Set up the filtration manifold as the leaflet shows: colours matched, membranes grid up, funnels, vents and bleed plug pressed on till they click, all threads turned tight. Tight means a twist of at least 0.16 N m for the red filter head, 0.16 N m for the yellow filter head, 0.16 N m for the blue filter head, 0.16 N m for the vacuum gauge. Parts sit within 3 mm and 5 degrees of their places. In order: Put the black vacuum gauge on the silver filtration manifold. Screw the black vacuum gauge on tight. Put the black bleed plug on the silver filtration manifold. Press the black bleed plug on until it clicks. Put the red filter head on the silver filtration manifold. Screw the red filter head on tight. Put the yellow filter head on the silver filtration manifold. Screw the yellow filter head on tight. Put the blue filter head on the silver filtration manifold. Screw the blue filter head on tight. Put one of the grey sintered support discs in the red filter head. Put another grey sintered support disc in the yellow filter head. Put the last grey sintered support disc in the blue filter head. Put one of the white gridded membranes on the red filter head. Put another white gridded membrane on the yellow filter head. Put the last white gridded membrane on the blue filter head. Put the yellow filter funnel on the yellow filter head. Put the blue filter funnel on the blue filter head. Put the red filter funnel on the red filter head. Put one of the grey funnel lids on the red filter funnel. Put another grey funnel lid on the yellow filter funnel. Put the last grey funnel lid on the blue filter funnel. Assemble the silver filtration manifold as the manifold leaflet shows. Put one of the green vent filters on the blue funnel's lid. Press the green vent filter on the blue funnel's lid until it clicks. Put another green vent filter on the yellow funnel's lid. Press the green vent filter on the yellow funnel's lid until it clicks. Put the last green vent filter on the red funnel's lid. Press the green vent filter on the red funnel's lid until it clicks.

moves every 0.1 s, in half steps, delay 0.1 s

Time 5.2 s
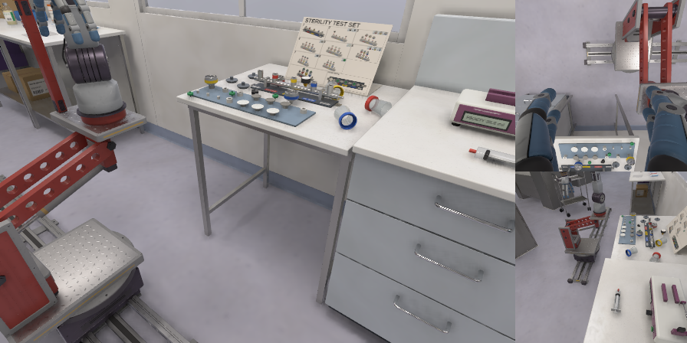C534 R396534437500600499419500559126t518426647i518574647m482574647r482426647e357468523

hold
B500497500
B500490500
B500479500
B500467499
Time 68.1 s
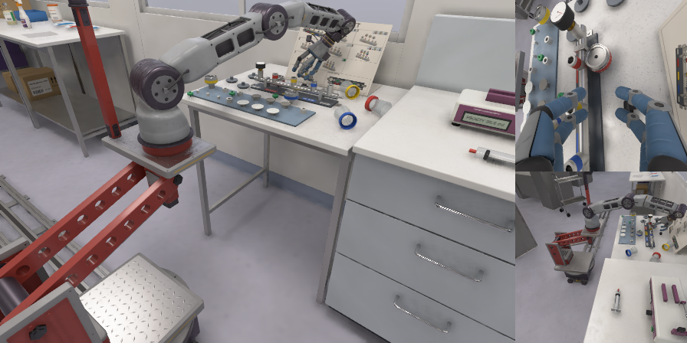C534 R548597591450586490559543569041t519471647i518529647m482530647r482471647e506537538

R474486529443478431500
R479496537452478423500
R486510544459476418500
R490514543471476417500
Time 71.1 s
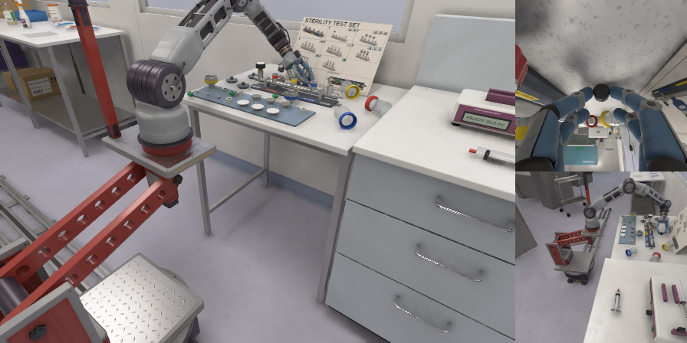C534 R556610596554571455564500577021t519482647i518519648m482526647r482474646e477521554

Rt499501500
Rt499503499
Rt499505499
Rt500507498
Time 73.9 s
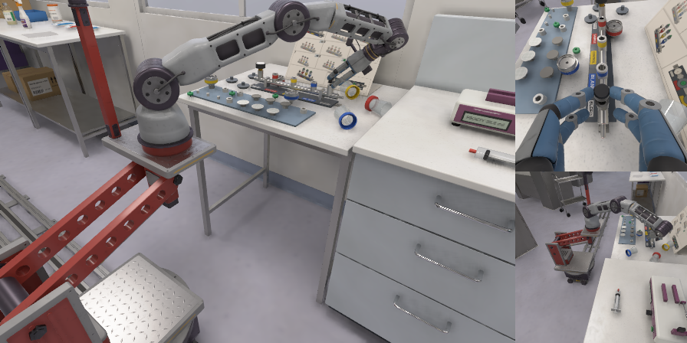C534 R577594550443571540559502581019t519483646i518519648m482527647r482473646e523533501

R502512498
R500516500
R500516500
R500516500
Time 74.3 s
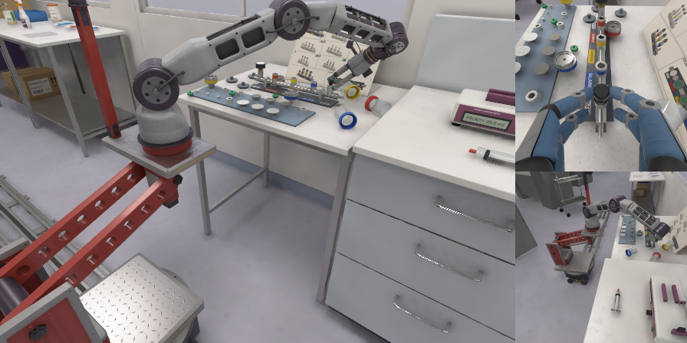C534 R578597549443570543558497581019t519483646i518519648m482527647r482473646e523533500

R500514500
R500512500
R500510500
R500508500
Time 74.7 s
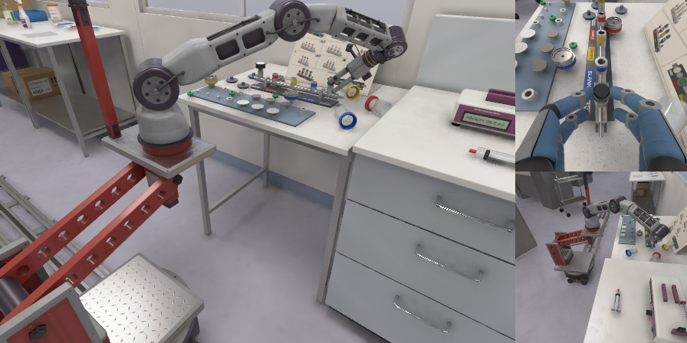C534 R578599549443570543558498581019t519483646i518519648m482527647r482473646e524534500

hold
Rt500497501
Rt499496501
Rt499495502
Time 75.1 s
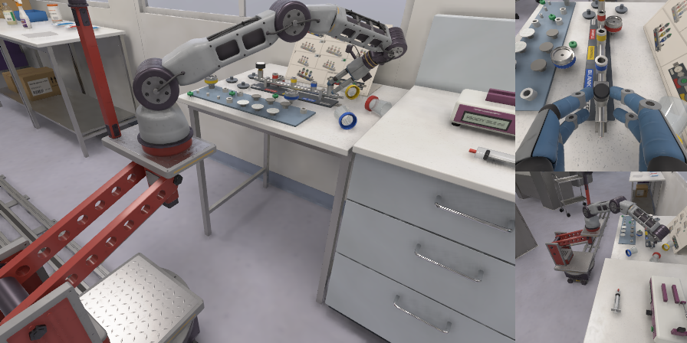C534 R578599549443570543559497581021t519481647i518518648m482527647r482473646e524534500

Rt499500500i500497499
Rt501503499i500501501
Ri500502501
Rt501501499i500502500m500501500r500499500
Ri500502500m500502500r500498500
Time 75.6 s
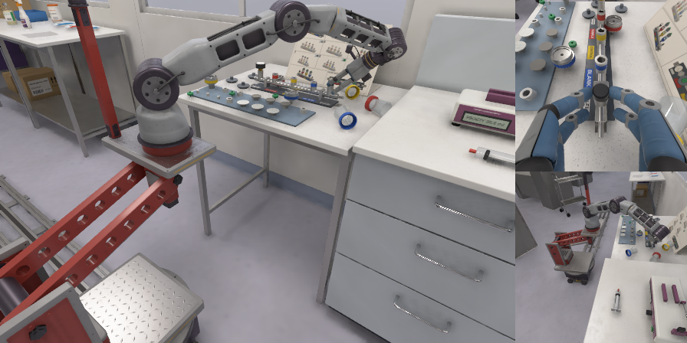C534 R578600549443570543559498581022t519482647i518519648m482527647r482473646e524534500

Rt500499500m500503500r500497500
Rt500498500i500502500
Rt500497500i500502499m500501500r500499500
Rt500496500i500504499m500499500r500501500
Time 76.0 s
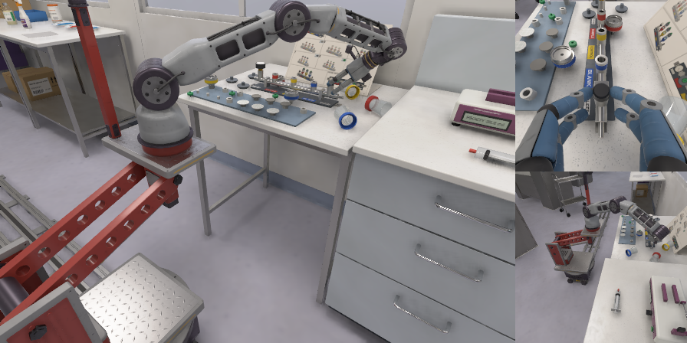C534 R578600549443570543558498581025t519480646i518521648m482529647r482471647e524534500

Rm500497500r500502500
Rt500498500r500503500
Ri500501499m500497500r500503500
Rm500497500r500503500
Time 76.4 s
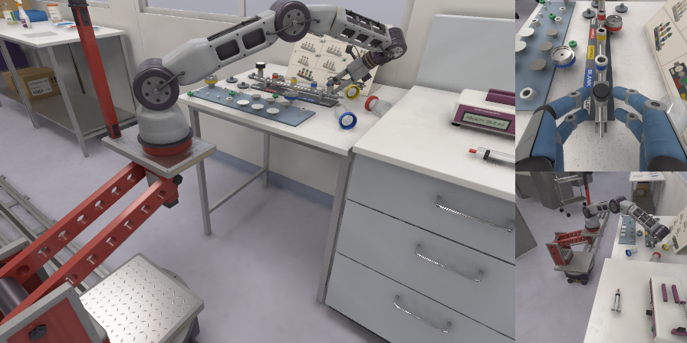C534 R578600549443570543558498581032t519476646i518524646m482525647r482474646e524534500

Rr500503500
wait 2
R500484500i500499500
R498472498
R493470489
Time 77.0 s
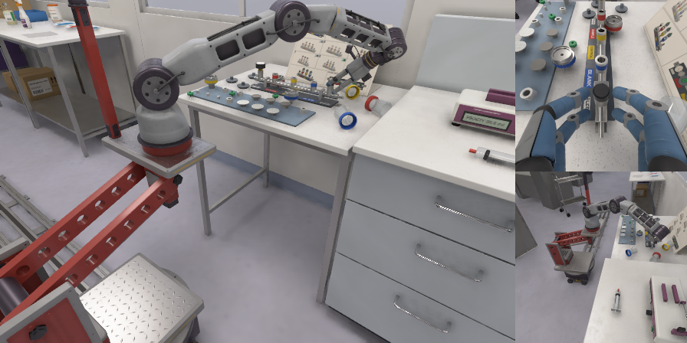C534 R578598549443570543559498581032t519476646i518524646m482524647r482476646e523533500

R487484480
R483494477
R484500482
R491508491
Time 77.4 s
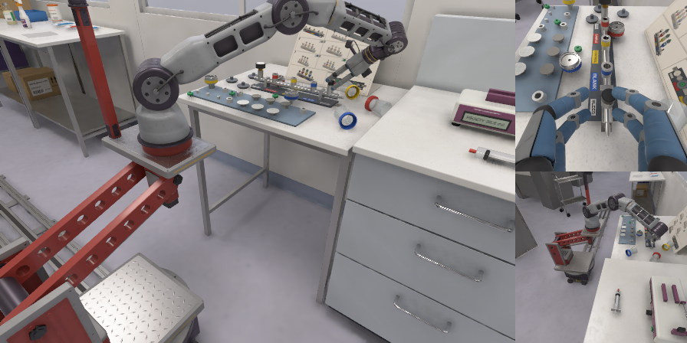C534 R575595546443570543559498581031t519476646i518524646m482524647r482476646e521527498

R499512496
R500516500
R500518500i500501501
R500524500
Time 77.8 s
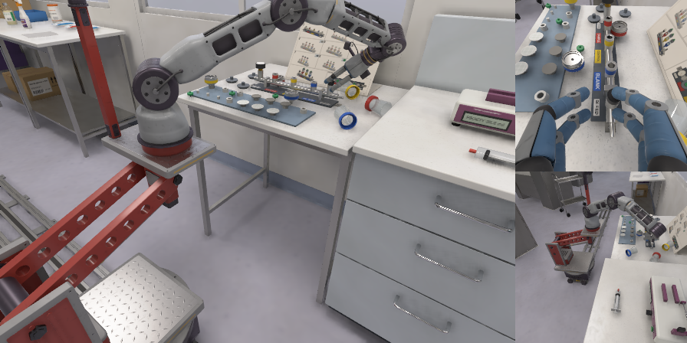C534 R574596545444570543558497581031t519476646i518523645m482524647r482476646e521527497

R500528498
R500532498
R500536498
Ri500502503
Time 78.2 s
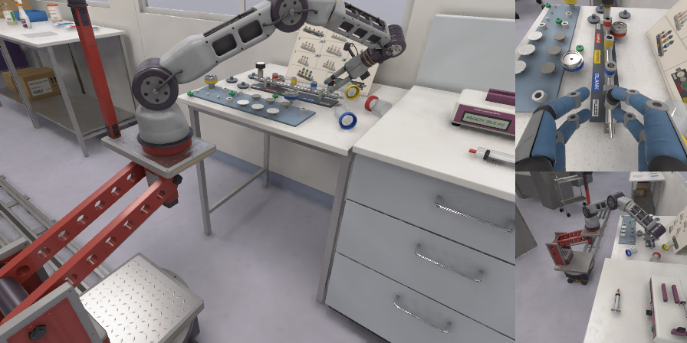C534 R574596545443569545558495581030t519476646i518523644m482524647r482476646e521528497

hold
Ri500503505
hold
Ri500504505
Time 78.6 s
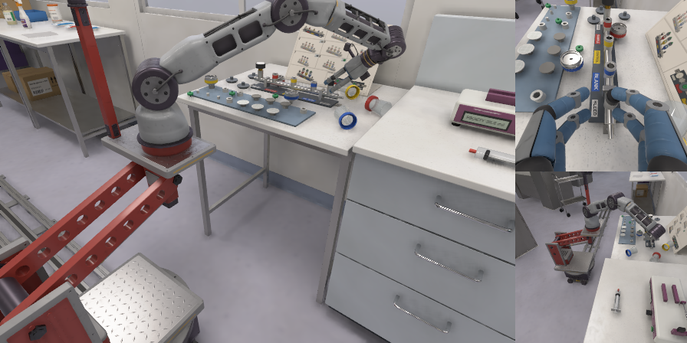C534 R575596545443569546558494581030t519476646i518523645m482524647r482476646e522528497

R501524496t500496500i500509505m500504500r500496500
R499504496t500492500i500514504m500507500r500492500
R498482500484504502500t500489500i500519503m500510500r500489500
R497460506475508505500t500489500i500525502m500511500r500488500
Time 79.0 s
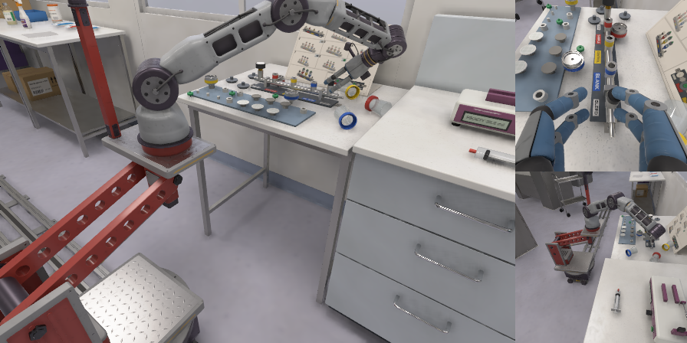C534 R575595544443570544559497581046t519469647i518531649m482530647r482470647e521527497

R491444523460516511500t500489500i500518499m500512500r500488500
R482444546441528518500t500491500i500506498m500510500r500491500
R467458576425536518500i500498498
R456478601419542513500
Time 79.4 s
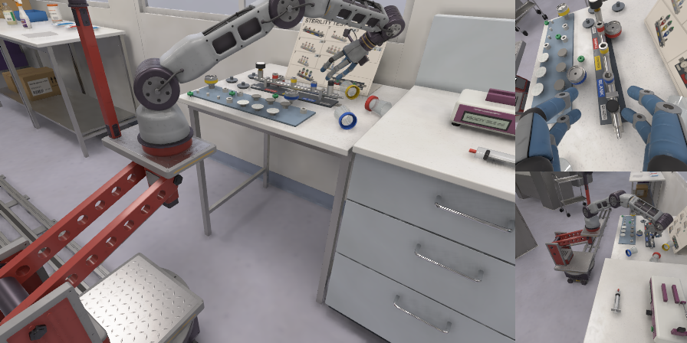C534 R570584555442578523572536560071t519458647i518544647m482542647r482458647e518527506

R444494613422544507500m500501500
R435506616429544500500
R432510614434544493500
R426514611437544489500
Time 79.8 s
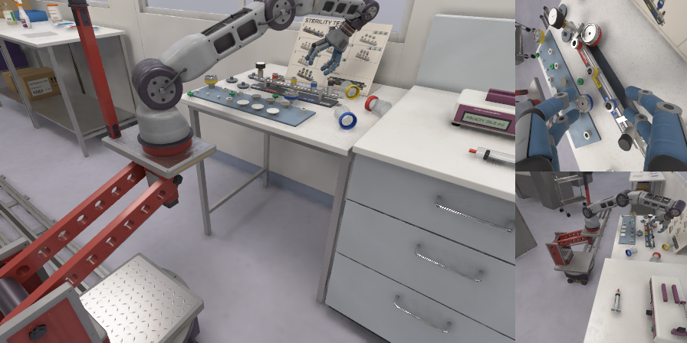C534 R557586577447585501584553513070t519457646i518543647m482542647r482458647e512530525

R423516606440546484500
R419518604442548478500
R418518598445550474500
R423520588448550470500
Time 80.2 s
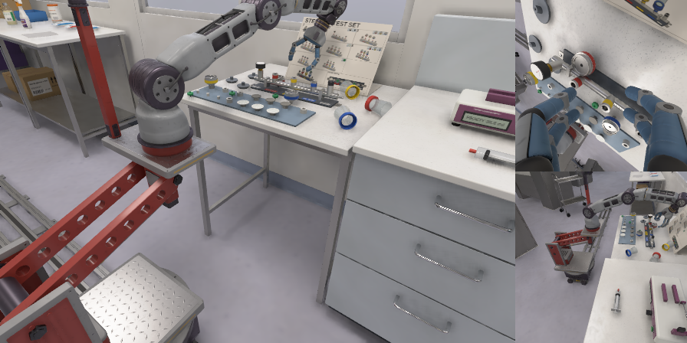C534 R543589595455588484587539471070t519457646i518543647m482542647r482458647e501533542

R431516573450554465500
R442512557453556459500
R459508537465546465500
R481506518483526479500
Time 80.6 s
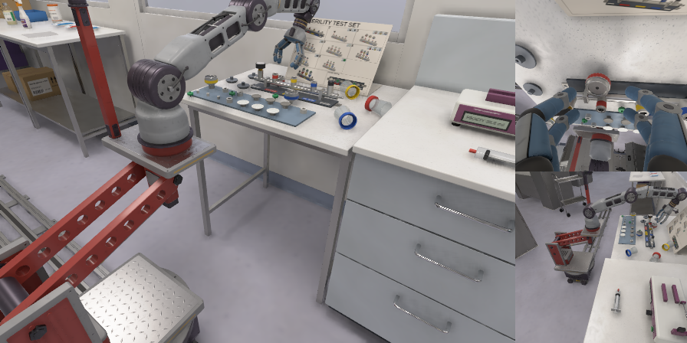C534 R531592607471590469574501433070t519457646i518543647m482542647r482458647e491536553

R497502504495508493500
hold
hold
R493522493t500502500i500499500m500498500r500502500
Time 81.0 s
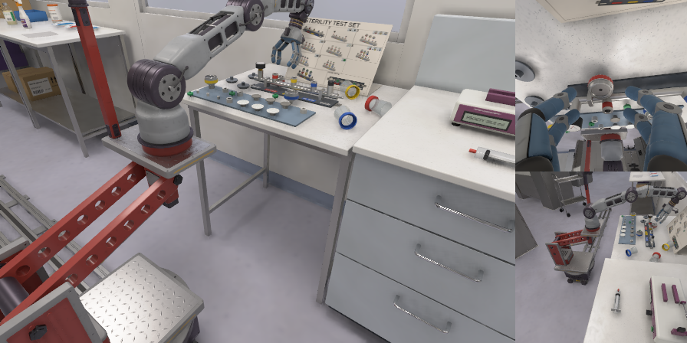C534 R532592607471591469573500432070t519457646i518543647m482542647r482458647e490536553

R486546486i500497500m500497500r500503500
R481560479t500507499i500490499m500490499r500511499
R480562481t500501500i500498500m500499500r500501500
R484552484r500498500
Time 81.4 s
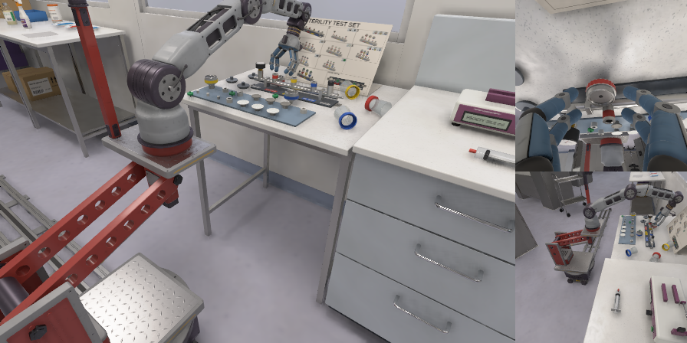C534 R528602604471590469573500432059t519462646i518537646m482536646r482464646e488529551

R488538488
R493518493i500502500
hold
R500500500
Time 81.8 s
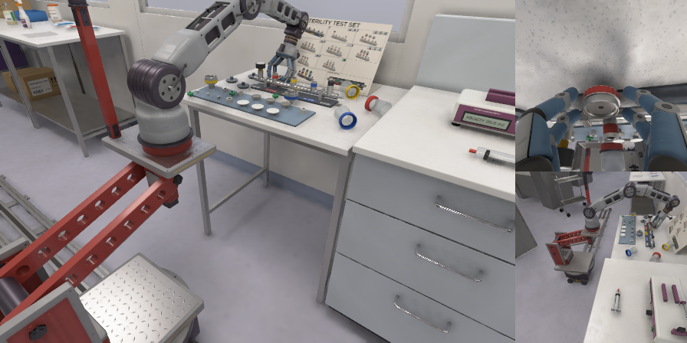C534 R526607602471591469573500432065t519460646i518541647m482540647r482459646e487526550

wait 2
Rt500504500i500497500m500496500r500504500
Rt500505500i500495500m500495500r500505500
hold
Rt500505500i500495500m500495500r500505500
Rt500505500i500495500m500495500r500505500
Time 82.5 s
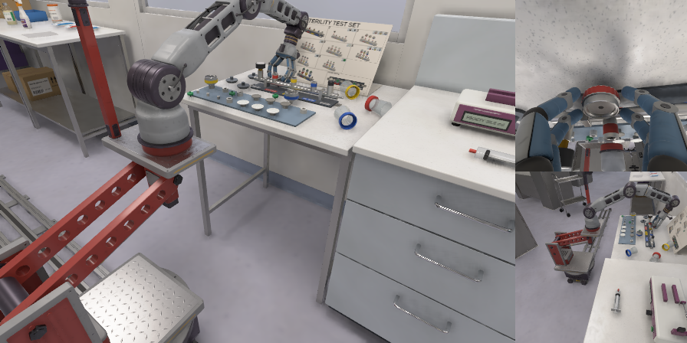C534 R526607602471591469573500432056t519464647i518536647m482536647r482464646e487526550

Rt500505500i500495500m500495500r500505500
Rt500505500i500495500m500495500r500505500
Rt500505500i500495500m500494500r500505500
Rt499500500i500494500m500494500r500505500
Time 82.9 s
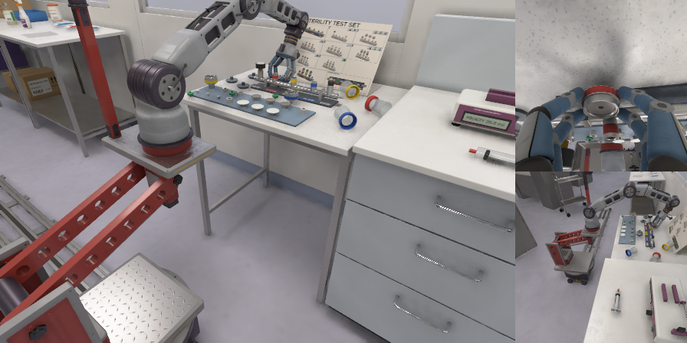C534 R526607602471591469573500432045t519470647i518531647m482530647r482470646e487526550

Ri500499500m500494500r500505500
Rt500502499i500498499m500498499r500501499
Rt500509498i500491497m500491497r500509498
Rt500514497i500483495m500484495r500516495
Rt500516496i500478494m500479493r500521494
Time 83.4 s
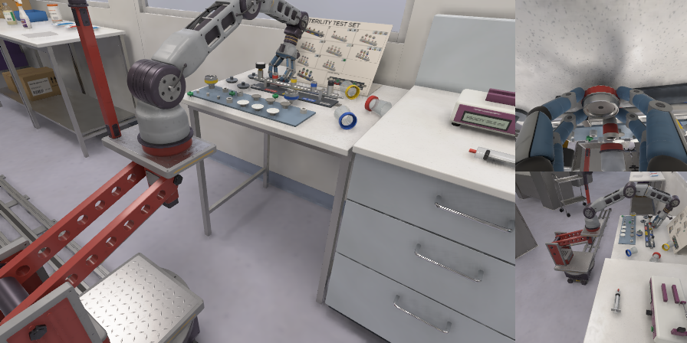C534 R526607602471591469573500432043t519471646i518529646m482527646r482472646e487526550

Ri500479494
hold
Rm500480494
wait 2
R512480514502514500500
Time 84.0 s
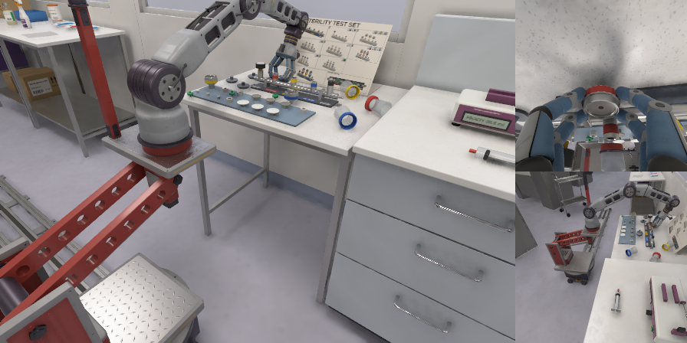C534 R526607602471591469573500432042t519471646i518529646m482527646r482473646e487526550

R523456523502528498500
R526424520503542496500
R516400504502548498500
R501404480504548499500
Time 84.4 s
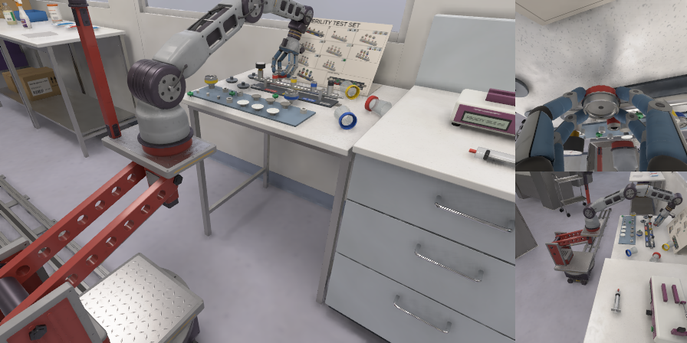C534 R530594605466592479554500416042t519471646i518529646m482527646r482473646e490526548

R485428462502542500500
R475456448502538500500
R473476450500534500500
R472500454500530500500
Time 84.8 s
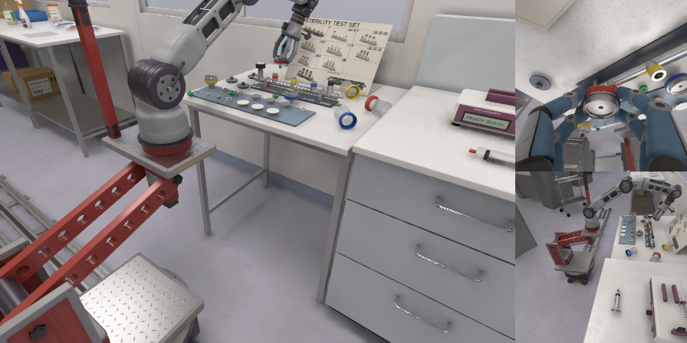C534 R527584598462592489531502405042t519471646i518529646m482527646r482473646e486508536

R477518464500526502500
R487520478500518502500
hold
hold
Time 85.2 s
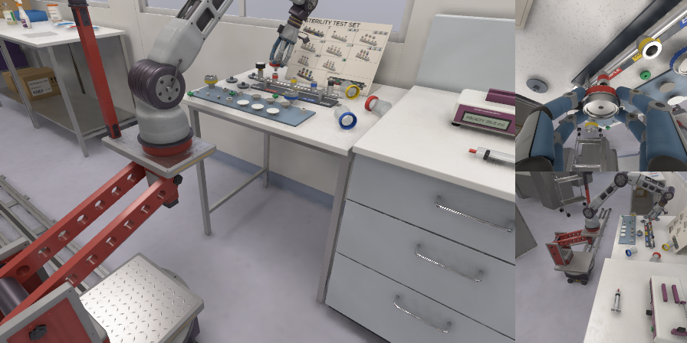C534 R523587592460592495516502401042t519471646i518529646m482527646r482473646e484502531

hold
hold
R499498496
R499500494498500502500
R499504494
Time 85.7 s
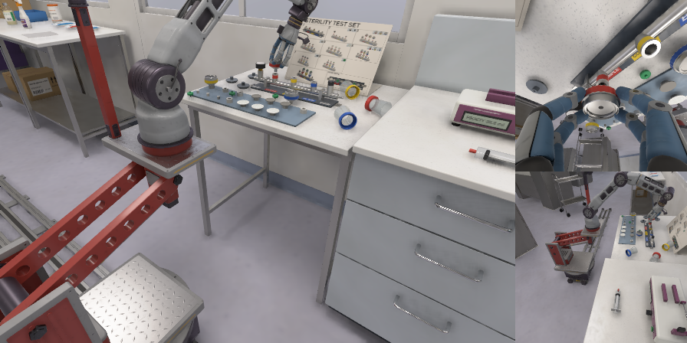C534 R523587591460591495516501401042t519471646i518529646m482527646r482473646e484502531

R500512498
R500514500
R500516502
R500512500
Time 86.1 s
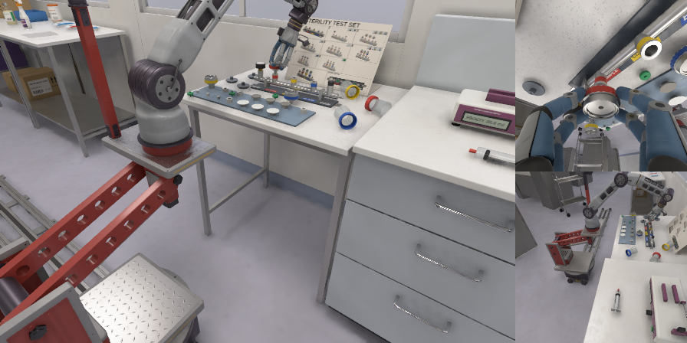C534 R523590591459591494516501401042t519471646i518529646m482527646r482473646e484503532

R500510500
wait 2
R502502500t500511497i500485496m500485496r500515496
Rt500504499i500495499m500495499r500505499
Rt500499500i500501500m500501500r500499500
hold
Rt500499500r500499500
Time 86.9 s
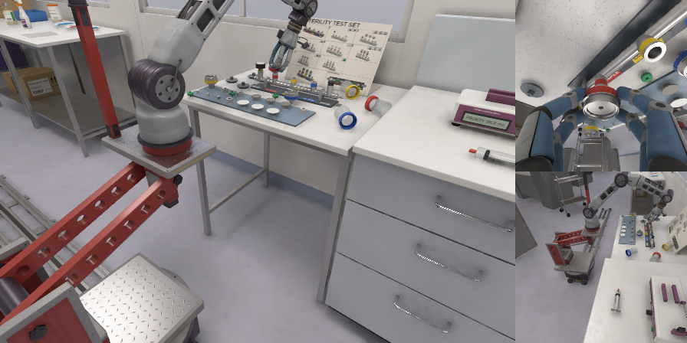C534 R523591591460591494516501401045t519469646i518531646m482529646r482471646e484503532

Rt500499500i500501500m500501500
Rt500497500i500503500m500503500r500498500
Rt500493500i500507500m500508500r500493500
Rm500510500r500490500
Rm500507500r500492500
Rm500503500r500497500
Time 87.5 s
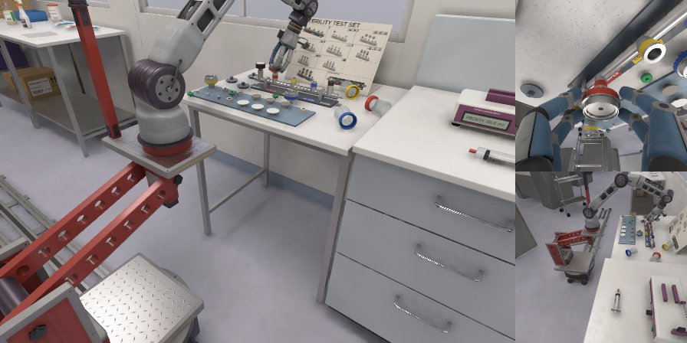C534 R523591591460591494516501401057t519463646i518536646m482536646r482464646e485503532

hold
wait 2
R504484501514468500500m500499500
R508470501529434498500
R508466501539408497500
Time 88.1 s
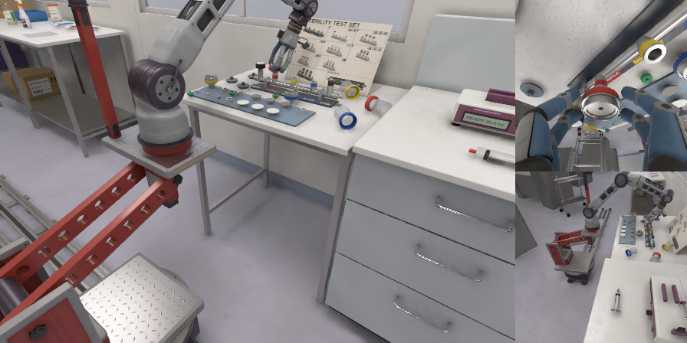C534 R523589591460592494529507404059t519462646i518537646m482538646r482462646e484502532

R504476501541398498500
R502482500541394498500
R502482500541392498500
R500486500539392497500
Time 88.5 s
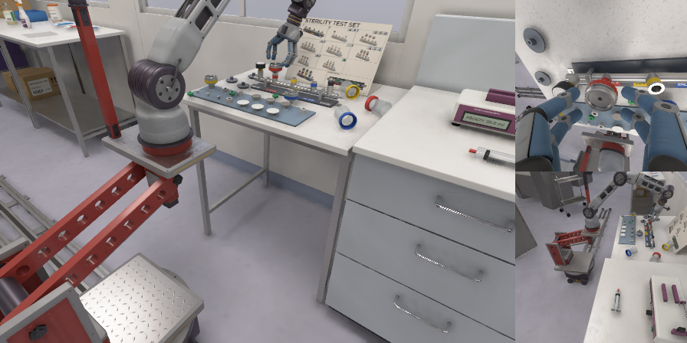C534 R524584592467594494583526450059t519462646i518537646m482537646r482462646e481500530

R498488500537390497500
R498488502535390497500
R498488500533390496500
R496492499531390498500
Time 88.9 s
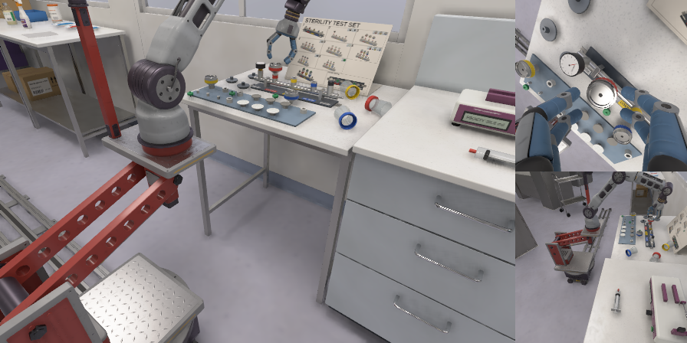C534 R524582592473596494592527528059t519462646i518537646m482537646r482462646e478496529

R496492499531388498500
R496492501529388498500
R496494499527388498500
R494496499525388497500
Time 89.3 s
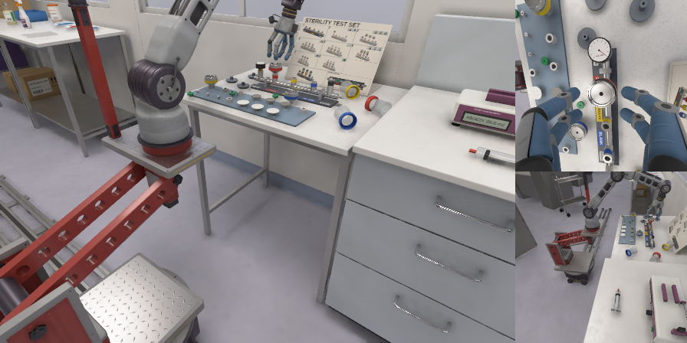C534 R524580592479598495545514588059t519462646i518537646m482537646r482462646e475494527

R496496499523386495500
R494498499521386495500
R496498499521386497500
R496500499519386497500
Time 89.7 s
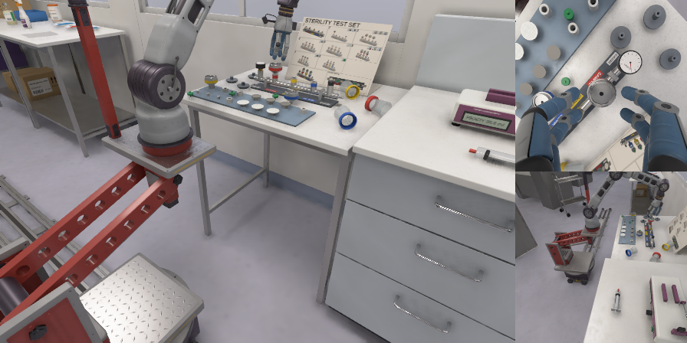C534 R523580591486599496469499595059t519462646i518537646m482537646r482462646e472491526

R496502499517386494500
R494504499515386494500
R494506499513386494500
R496510499511386495500
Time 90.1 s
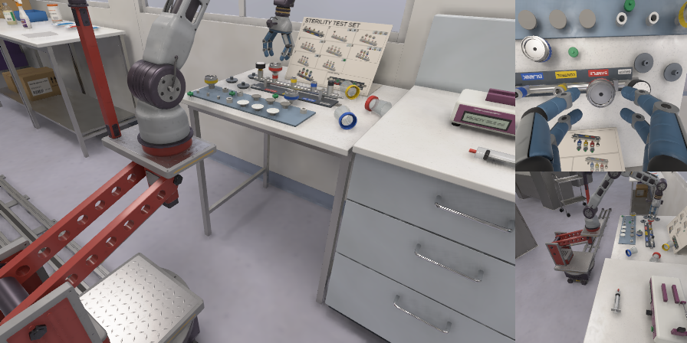C534 R522580591492600498407494535059t519462646i518537646m482537646r482462646e469488524

R496514499509384493500
R498522500507384493500
R496526499507390493500
R500532500505418495500
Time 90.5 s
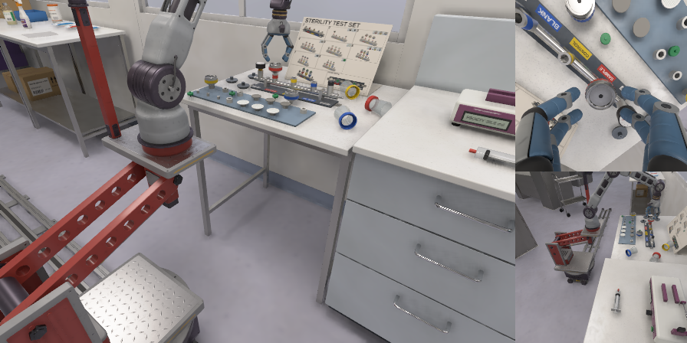C534 R522584591498600499406497466059t519462646i518537646m482537646r482462646e467487524

R500532498503450496500
R500524500500478498500
hold
hold
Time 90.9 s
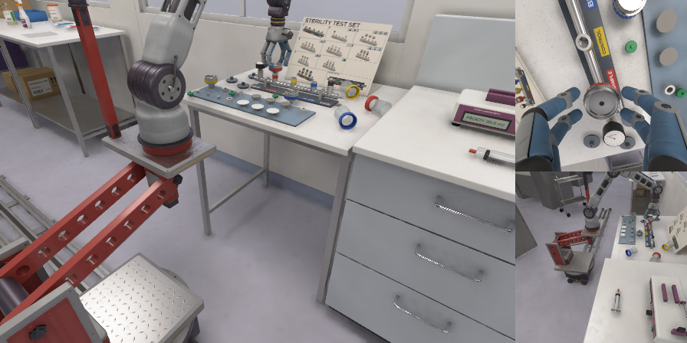C534 R522589591500600500422500438059t519462646i518537646m482537646r482462646e467488524

hold
Rt499502500i500498500m500498500r500502500
Rt499505500i500495500m500495500r500505500
hold
Rt500505500i500495500m500495500r500505500
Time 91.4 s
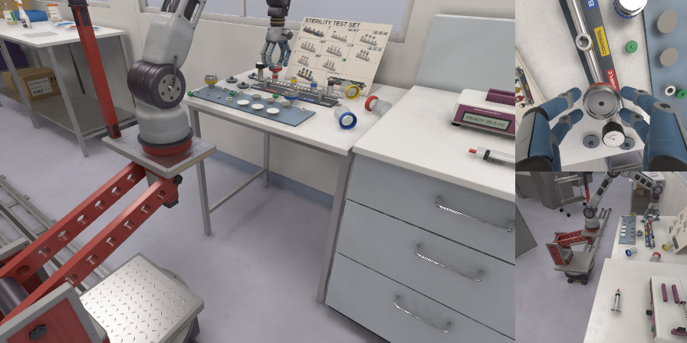C534 R522589591500600500421500438051t518467646i518533646m482533646r482466646e467488524

Rt500505500i500495500m500495500r500505500
Rt500505500i500495500m500495500r500505500
Rt500505500i500495500m500495500r500505500
Rt500505500i500495500m500495500r500505500
